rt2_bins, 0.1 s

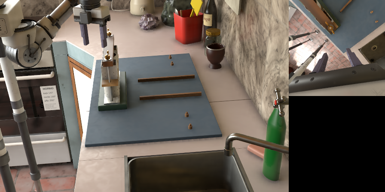R 526 -167 307, 0 0 -100, 87 -49 0, 60. Base. Camera 641 -1421 767, 3 88 -48, 100 -6 -6

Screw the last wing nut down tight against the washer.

1 128 128 128 128 128 128 116 128 128 128
